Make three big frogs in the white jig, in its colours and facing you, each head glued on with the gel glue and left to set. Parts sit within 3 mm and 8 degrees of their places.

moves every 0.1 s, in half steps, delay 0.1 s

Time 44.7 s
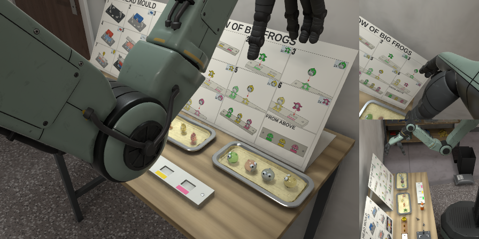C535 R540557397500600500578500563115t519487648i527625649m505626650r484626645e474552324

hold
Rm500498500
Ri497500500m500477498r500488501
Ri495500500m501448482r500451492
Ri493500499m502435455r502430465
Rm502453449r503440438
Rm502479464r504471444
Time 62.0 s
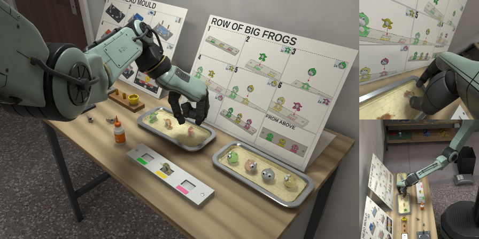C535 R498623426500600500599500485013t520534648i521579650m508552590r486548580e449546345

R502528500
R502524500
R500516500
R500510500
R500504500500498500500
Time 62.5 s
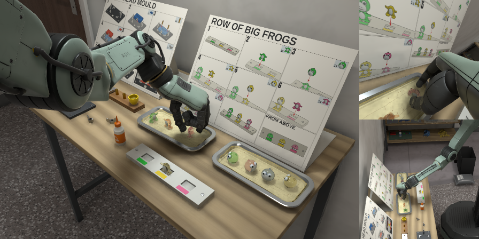C535 R499628426500600500599500485013t520534648i521579650m508552590r486548580e450545347

hold
hold
Rt500503500i500496500
Rt500504500
Ri500496500
Rt499504500i500496500
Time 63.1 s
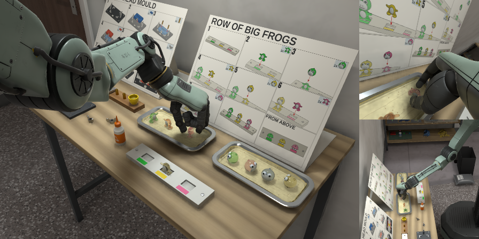C535 R499628426500600500599500485008t520537648i521576650m508552590r486548580e450545347

Ri500496500
Rt500503500i501495500
Rt500504500i500495500
Ri500497500
Rt500502499i500497499r500500499
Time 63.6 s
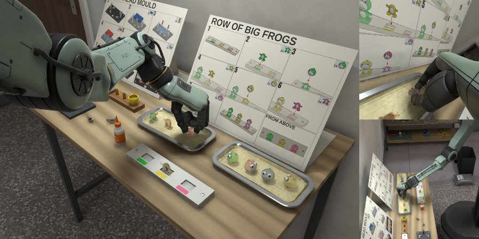C535 R499628426500600500599500485003t519540649i521571650m508552590r486548580e450545347

Rt501506498i501494498m500500497r500500497
Rt501509497i502490496m500500496r500500496
hold
Rt501510497m500500496r500500496
Rm500500496
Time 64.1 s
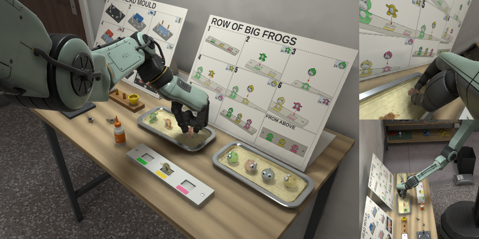C535 R499628426500600500599500485001t519541648i522570650m508553586r486548576e450545347

Rm500500496r500500497
Rm500500496r500501497
hold
R500492500m500500496r500501497
R500484500
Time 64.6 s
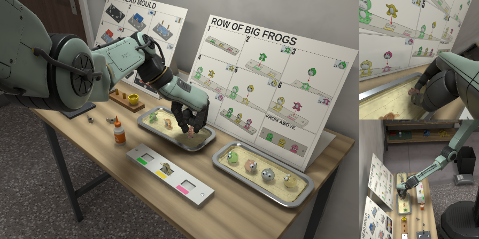C535 R499628426500600500599500485001t519541648i522570650m508553580r486549571e450545347

R500474498m500500497r500501497
R500468498m500501498
R498468492500496500500
R499472484500490500500m500501499r500501499
R499474474500484500500
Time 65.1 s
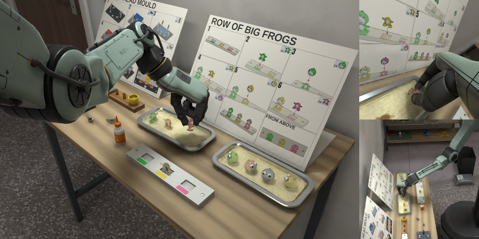C535 R498621425500600500599500488001t519541648i522570650m508554576r486551568e448550340

R499478464500478500500
R497484454500472500500
R495488446500466500500
R497494435500460500500
R497498425500456500500
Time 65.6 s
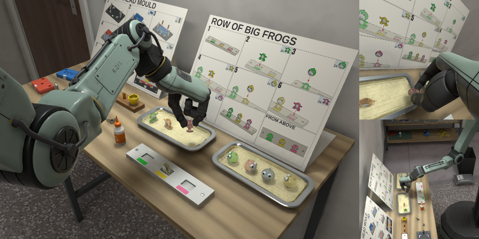C535 R498616415500600500600500510001t519541648i522570650m508554576r486551567e446561324

R496500417500450500500
R494502409500444500500
R494506409500444500500
R493508414500448500500
R494514422500452500500
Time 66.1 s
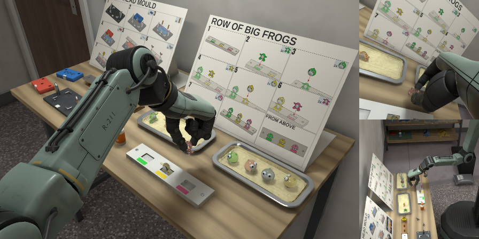C535 R496616392500600500584500555001t519541648i522570650m508554576r486551567e440571293

R495524434500458500500
R497532454500470500500
R499536476500486500500
R500530492
Rt502510498
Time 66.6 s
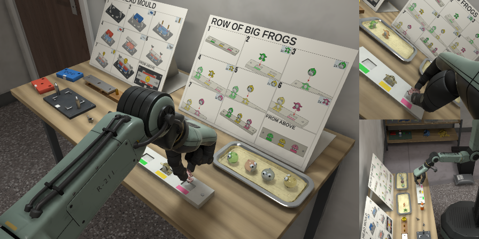C535 R495622377500600501561499579001t519541648i522570650m508554576r486551567e434572278

hold
R500500500
hold
R500504500
R500508500498500500500
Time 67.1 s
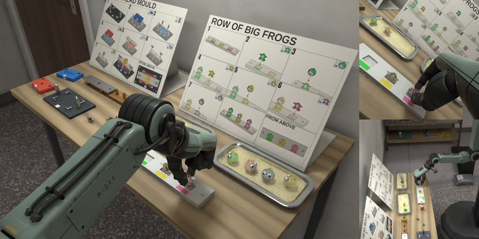C535 R495624377500600500561500579001t520542649i522570650m508554576r486551567e433572278

R500512500
R500514500498500500500
R500512500
hold
hold
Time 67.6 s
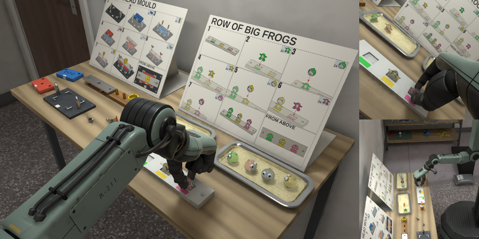C535 R495627377500600499561501579001t520542649i522571650m508554576r486551567e434572278

Rt502507498i501492498
Rt500503499i500497499
Rt500499500i500501500
hold
Rt500499500
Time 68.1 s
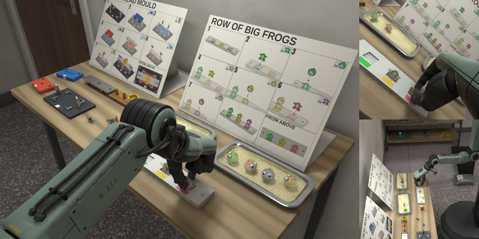C535 R495627377500600499561501579003t519541649i522572650m508554576r486551567e434572278

Rt500499500i500501500
Rt500497500i499502500
Rt500493500i499507500m500500502r500499503
Rt500491500i498510500m500501505r500499506
Ri499507500m500499505r500499507
Rm500498509r500499507
